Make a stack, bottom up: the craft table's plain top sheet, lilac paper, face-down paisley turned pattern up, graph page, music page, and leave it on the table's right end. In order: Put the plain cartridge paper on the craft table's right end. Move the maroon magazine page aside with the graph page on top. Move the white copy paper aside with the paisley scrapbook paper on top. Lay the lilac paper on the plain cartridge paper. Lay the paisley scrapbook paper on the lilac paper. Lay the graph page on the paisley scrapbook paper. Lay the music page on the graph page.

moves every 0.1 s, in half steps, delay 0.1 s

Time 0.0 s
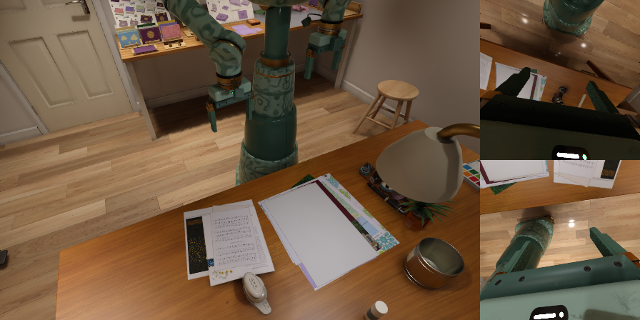C544 R492612404500600499414500449110e450520451 L567597453500600501586499551110e589532520

hold
Le512498496
Le529496489
L500498500e538494484
L500498500e536494484
Le521496491
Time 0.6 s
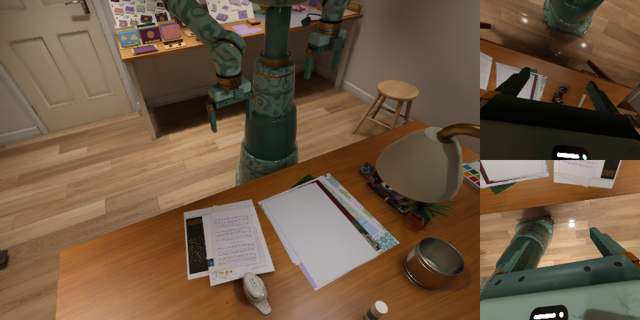C544 R492612404500600499414500449110e450520451 L567596453501600500586499551110e594532518

hold
hold
hold
B500498499
B500494497
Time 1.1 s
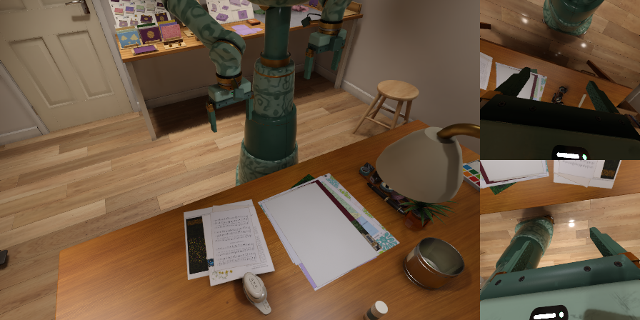C544 R492612404500600499414500449110e450520451 L567597453500600501586499551110e597531517

B499489494
B498483491
B498478488
B497473486
B497469484
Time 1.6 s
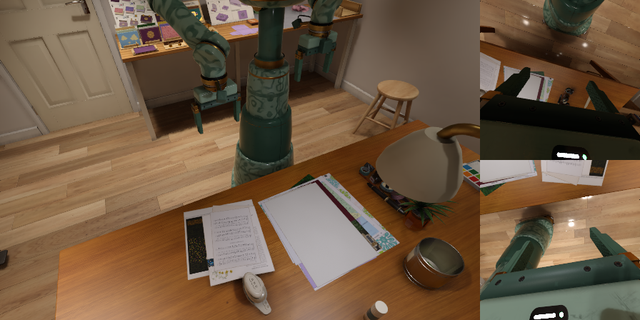C544 R480612402500600499412500452110e442520450 L556597448500600501588499548110e590531512

B497466482
B496463480
B496460479
B496459478
B496459478
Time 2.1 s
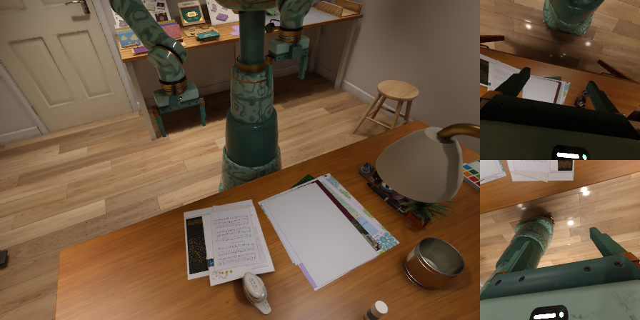C544 R453612398500600499409500458110e419520449 L533597438500600501591499541110e572531500

B496459479
B496461480
B496463481
B496466482
B497470484
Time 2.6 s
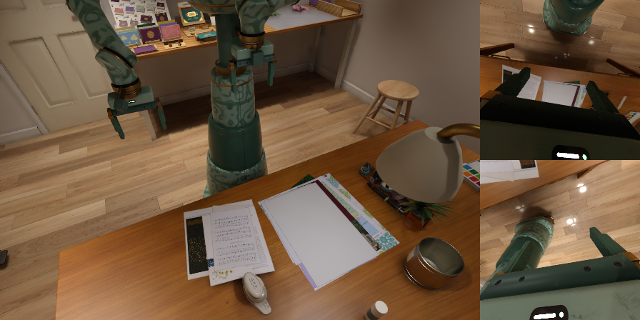C544 R426612397500600499406500465110e394520450 L509597431501600501594499534110e550531488

R502498502 B498474486
B498479489
B498484491
B499489494
hold
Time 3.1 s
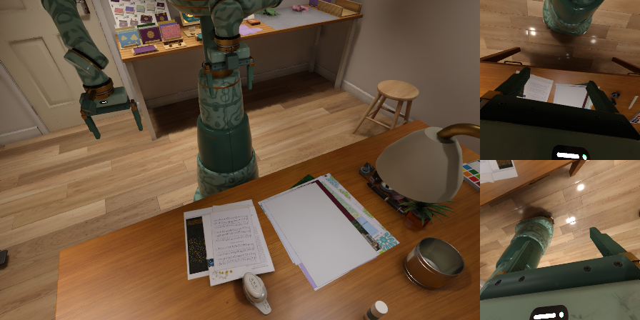C544 R407612397500600499405500470110e378520452 L491597426501600501596499529110e536531482

hold
hold
hold
hold
hold
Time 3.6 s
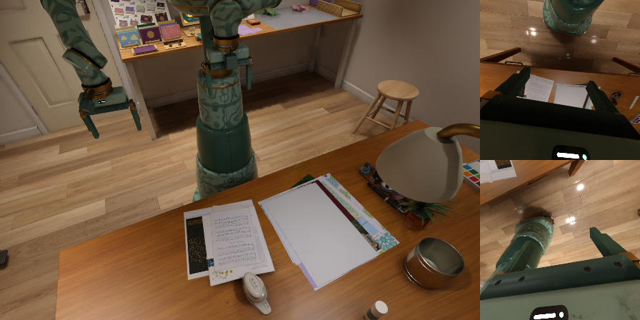C544 R407612397500600499405500470110e377520452 L491597426501600501596499529110e535531482

R500500500500456500500 L500500500500544500500
R500498500500410500500 L502500500500590500500
R500498500500398500500 L502500500500602500500
R502498502500404500497 L500498500500602500500
R518488501494438501500 L498498502500604500500
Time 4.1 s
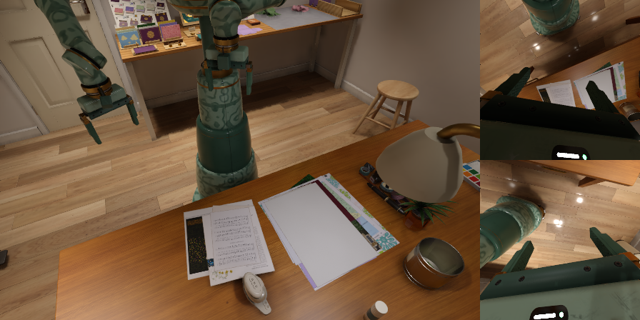C544 R407612397500600499440499420110e375518449 L491597426501600500594499467110e540529478

R536474500490472500490 L498500502502604500500
R561462499484484501500 L500500502502604500500
R577452498480484501494 L502498500500604502500
R585446499478482499500 L500498500500602502500
R585446497476480500494 L500498500500602500500e515480469
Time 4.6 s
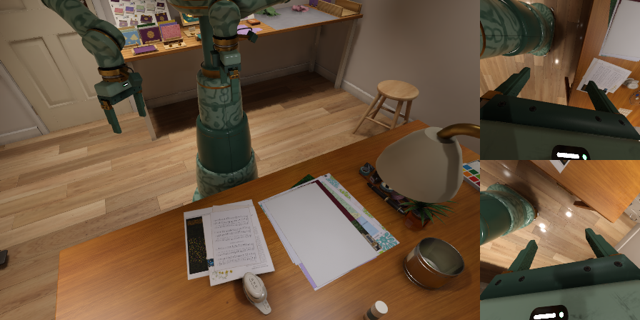C544 R422602396501599485466486407094e374517449 L491597426500600500522500402110e545525470

R585446497476480500500 L500498500500602500500
R585444497478482499493 L502498498500596500500
R587444496478482499500 L514488488502564502500
R587444496476480500494 L530474475505530503500
R587444498476480500500 L547462462505518507500
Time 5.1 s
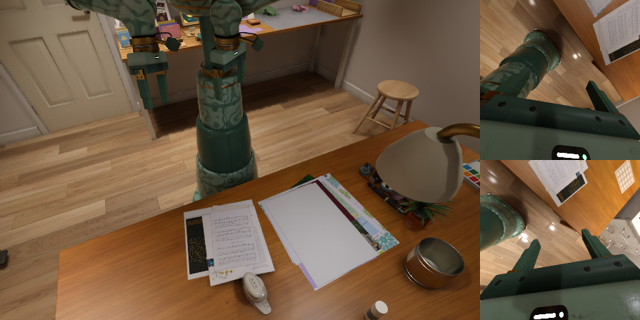C544 R445587396505593464484465408075e380522450 L493595424500600502446501416110e549520463

R587444498476482500493 L559452450507518507500
R587444496476482500500 L564448445507520507500
R585444499478480499494 L564448445507522507500
R585442499478480501500 L564446445507522507500
R587442500476480500494 L564446445507520507500
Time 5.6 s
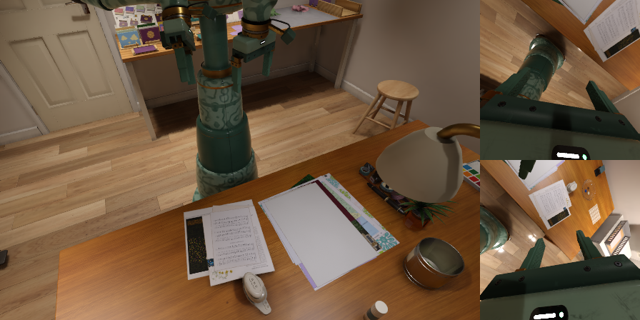C544 R467573395513584447499447415062e392528449 L508583412495600508432502427110e560511457

R587442500476480500500 L564446445509520507500
R585442501476480500493 L566448445509522507500
R585442499476480500500 L564448445507522507500
R585442499478482499494 L564446445507522507500
R585442501478482499500e556494471 L563446448507522507500
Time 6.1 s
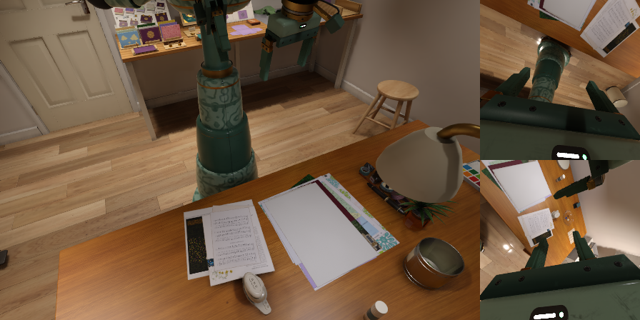C544 R493555395525569432516428433043e409530446 L528567395490598518417502444110e564500450

R581446501478480499497 L561450450507520505500
R565456502482484499500 L550460458505516503500
R543468503488490500500 L534472470503512504500
R521482503494494499500 L516484487
hold
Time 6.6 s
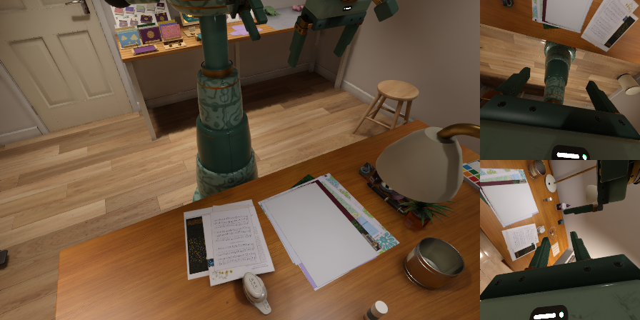C544 R511544395534558426524418448040e422529440 L541556383488596525409499458110e558489440

hold
R500500500 L500500500
hold
hold
hold
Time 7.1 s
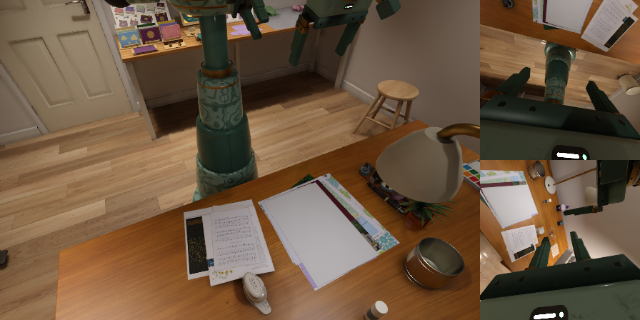C544 R511544395535557426524418448040e422528439 L542556383488596525409500458110e558488440

R500502502 L498502502
R500508502e502512510 L500510502e496512499
R500516502e502524516 L500516500e494522501
R498522500e502532516 L500522500e496528501
R500526500e504536514 L500526500e498532500
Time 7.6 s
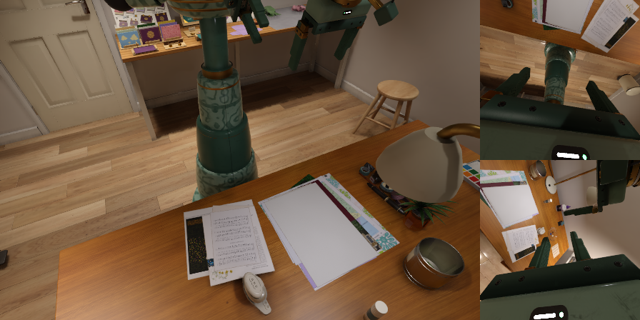C544 R511547395535557426524418448040e422531441 L542558383488596525409500458110e557491440

R500532502e504540514 L500532502e498538500
R500538502e502542514 L498540502e496542501
R500544500e502542512 L498546500e494542499
R500546500e500544510 L500546500e492542499
R498540500e502542510 L500540500e496542501
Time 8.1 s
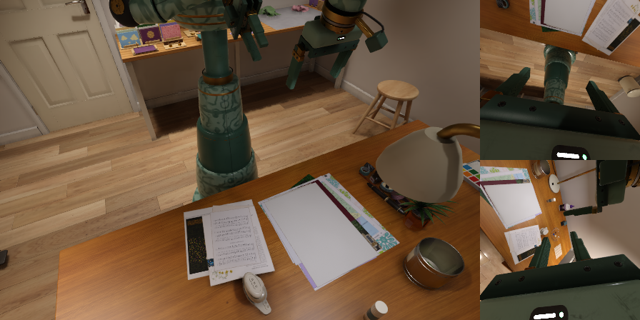C544 R511558395535557426524418448040e423542445 L542569383488596525409500458110e556502440

R498538502e501542508 L500538500e498542500
R500536502e503542508 L500536502e500542500
R500536500e503542508 L500538502e500540500
R500538502e501542508 L500538500500500500500e500540500
R500536502e503542506 L500536500e502542500
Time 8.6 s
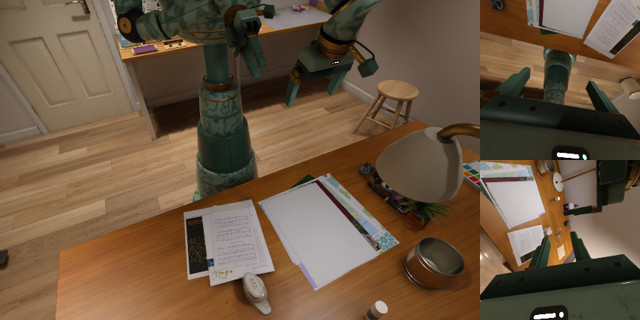C544 R511567395535557426524418448040e423553447 L542579383488596525409500458110e556513440

R500538500e503542506 L498538500e502544500
R500542500e501544506 L500542502e500544500
R500540500e503544506 L500540502e502544500
R500540500e503544506 L500540500e502544500
R500542502e501544506 L500542500e500546500
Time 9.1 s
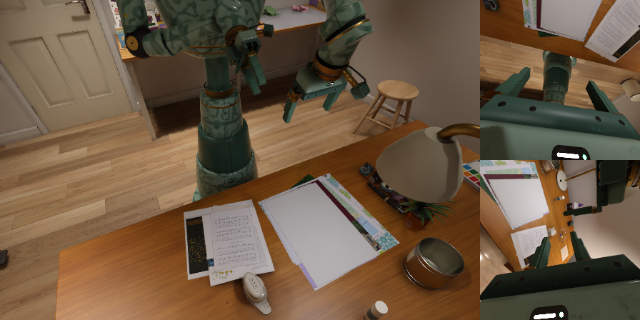C544 R511579395535557426524418448040e424565449 L542591383488596525409500458110e556525440

R498540502e501544506 L500540500e502546500
R498538500e503544506 L498538500e504544499
R500542500e503544506 L500540502e502546500
R500540500e503542506 L500540502e502546500
R500538502e503542506 L500538500e504542499
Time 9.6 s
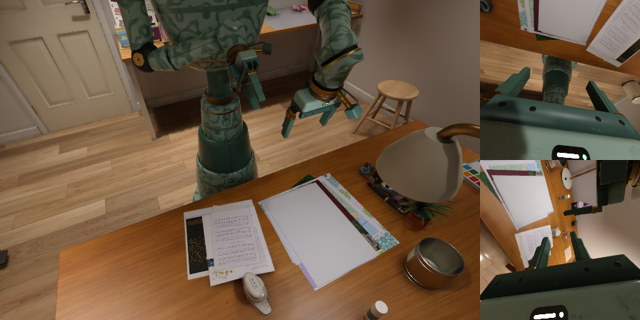C544 R511592395535557426524418448040e424578450 L542604383488596525409500458110e557538440

R500538502e503542506 L500538500e504542499
R500538500e503542506 L498538500e504544499
R500536500e503542504 L498538502e504544499
R500536502e503542504 L500538502e504544499
R500538502e503542506 L500538502e506544499
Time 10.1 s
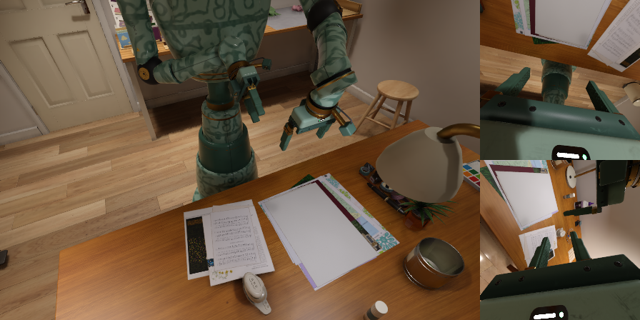C544 R511602395535557426524418448040e425589452 L541614383488596525409500458110e558551440

R500540500e501542506 L500540502e504544499
R498538500e501540504 L500540500e504544497
R498536500e503542504 L500538500e506542497
R500538500e503542506 L500538500e506544499
R500538500e503542506 L500536500e506544499
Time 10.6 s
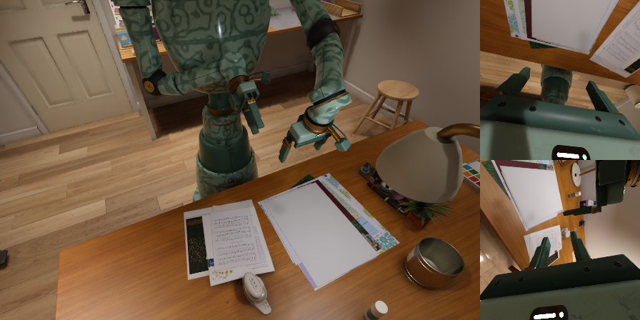C544 R511613395535557426524418448040e425601453 L542625383488596525409500458110e560563440

R500538502e503542504 L500538502e508544499
R500538502e503542504 L500538502e508546499
R500538500e503542506 L500538502e506546497
R500536500e503542506 L500536500e508544497
R500538502e503542506 L500538500e508544497
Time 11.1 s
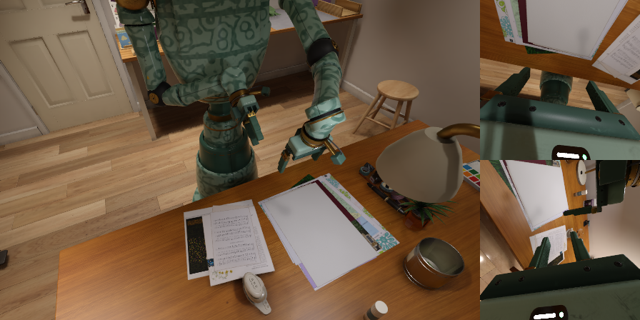C544 R511624395535557426524418448040e426612455 L542636383488596525409500458110e562576440

R500538500e503542506 L498538500e508544497
R500536500e503542506 L498536500e510544496
R498538500e503542508 L500538500e510544496
R498538500e503542508 L500540502e510544496
R500538502e503542508 L500536502e512544496
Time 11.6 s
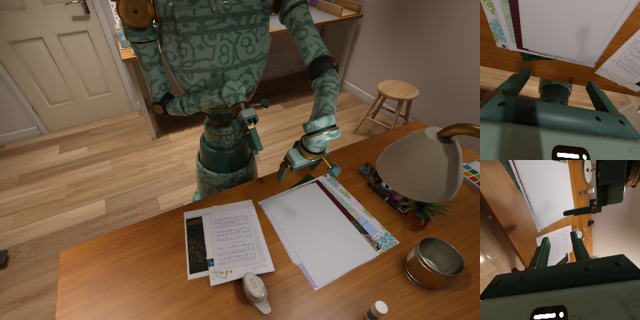C544 R511635395534557426524418448040e427624456 L542647383488596525409500458110e564588440

R500534502e506542509 L500532500e514542496
R500526500e510542511 L500528500e515540496
R500520500e507532509 L500520502e514530496
R500514500e506520509 L500514502e510518496
R500508502e504510510 Le504506497
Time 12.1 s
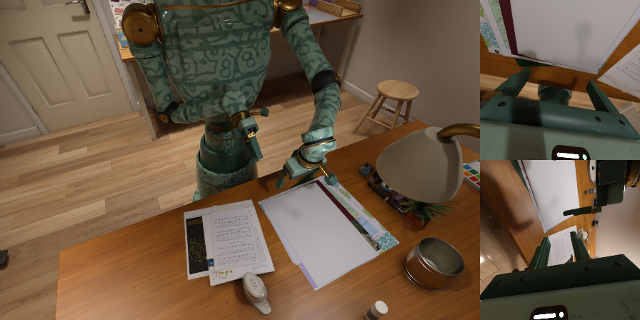C544 R511643395535557426524418448040e428635459 L542655383488596525409500458110e568599439

Re501502508
R500500500
hold
hold
hold
R519512507498500498500 L505522495
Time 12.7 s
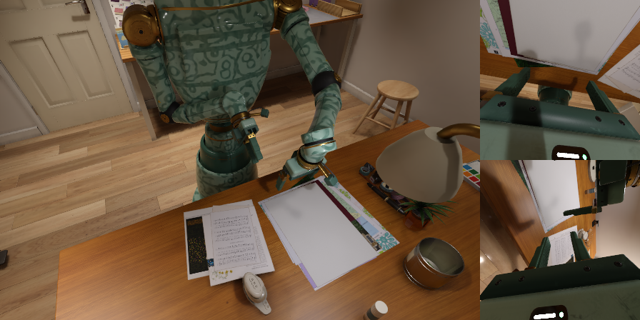C544 R511643395534557426524418448040e429636460 L542655383488596525409500458110e569600439

R543528514495500497500 L511546490
R564542518493500497500e532498483 L513560492
R578550522493500497500e540494457 L509562494
R580554518491500495500e543488441 L504552497
R571554511493498495500e545482440 L502534498
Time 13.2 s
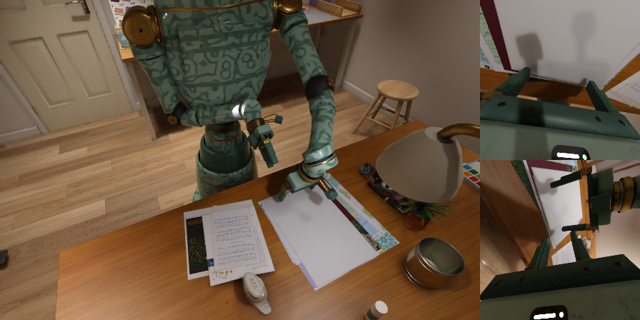C544 R525652398535553423522415452040e436635456 L544667382488596526409500458110e564603438

R546548499498498498500e536482448 L500524498
R526538488e524484458 L500518500
R511524490e510492476
Re503498491
R500502500500500500500
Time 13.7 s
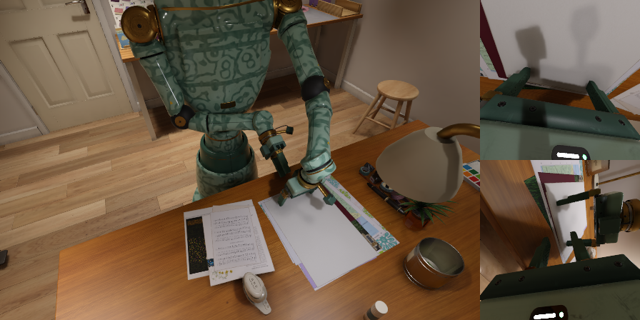C544 R537664398537550421521413454040e445631444 L544673381489596525409501458110e560603437

R500500500
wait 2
R502500498 L500506502500500500500
R503500493 L500506502500500500494
R505500491
R505500491 L500506502500500500494
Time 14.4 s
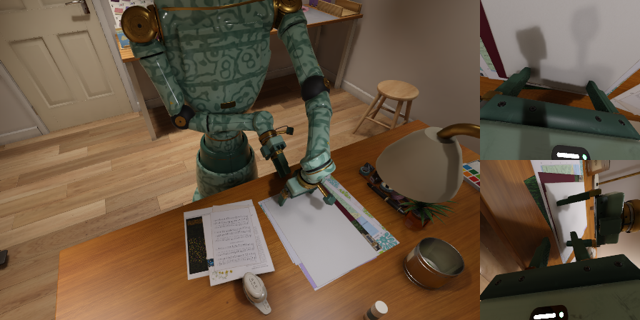C544 R537664397536550421521413455040e445631443 L544673381489596525409501458105e560603437

R505500493
R503500493 L498506502500500500493
R503500491
R503500491
hold
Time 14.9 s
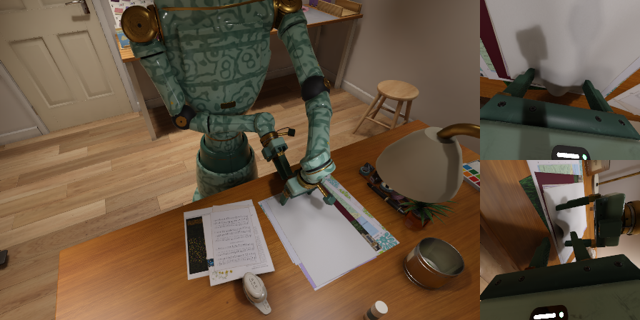C544 R538664395537550421521413455040e446630442 L544673381489596525409501458094e560603437

hold
hold
R498502484
R497502466
R506502459
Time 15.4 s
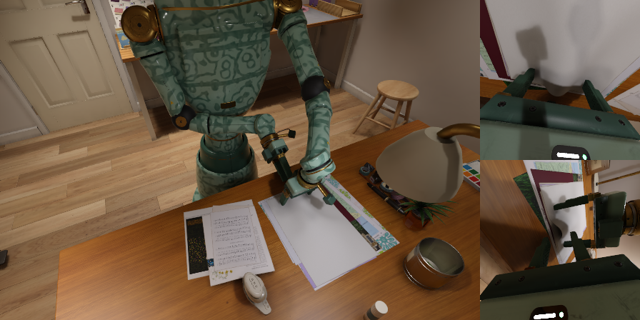C544 R538664392537550421521413455040e446630441 L544673381489596525409501458094e560603437

R514502459
R518502463
R517502467 L500504502502500500509
R512500474 L500496502
R507500481 L500486502500500500510
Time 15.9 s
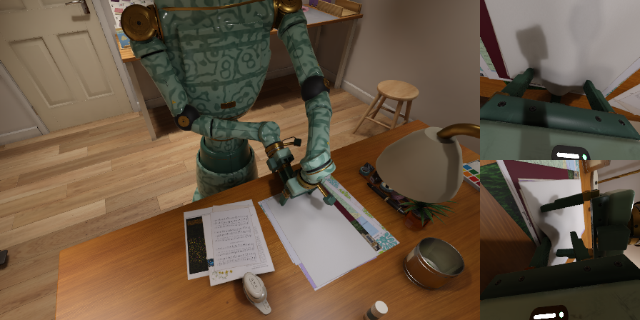C544 R542665382536550421521413455040e451626435 L544673381490596526409501458103e560603437

R504498489 L505470495
R502500498500500500486 L517454489
L542446497
R498502502500500500474 L566444510
R499502504 L582448519
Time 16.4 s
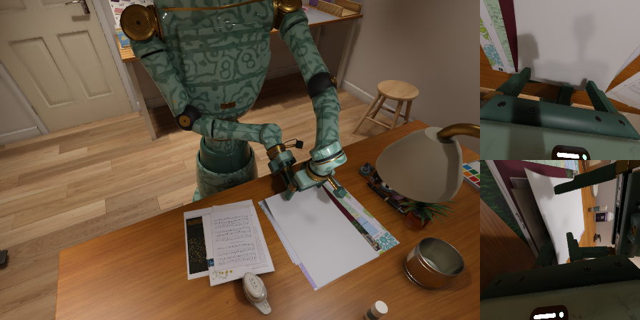C544 R542665380537550421520413454026e452625434 L549664380490596525409501458108e565600437

R499502504500500500487 L588454529
R498502502 L588456531
R498502502 L588456531
L590458530
L586460529
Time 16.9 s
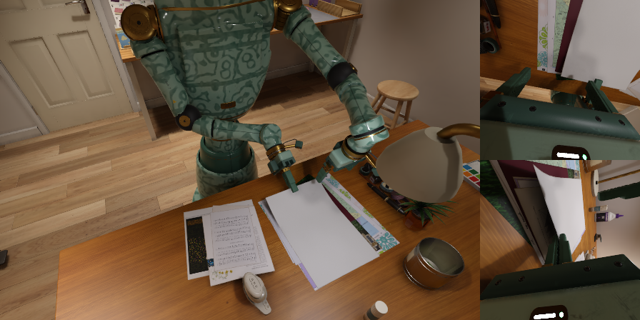C544 R542666380537550421521413454002e452625434 L575649388489596525409501458108e583596445

L566466522
R500494500 L547476517
R500474498502500502500 L524488508
R501450496e496498488 L507496503
R503426491504500501500e500494486
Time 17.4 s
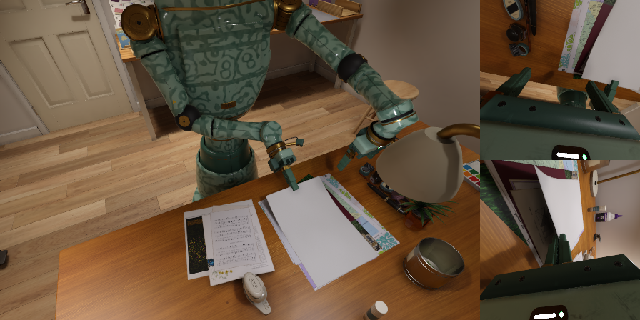C544 R542662380536551422521414454002e452625434 L589643392489596525409501458108e592591450

R506406487507500503500e508490489
R506396487507500503500e519488491
R504396487505500503500e527486492
R503394483505500503500e531480493
R503394479e531472479
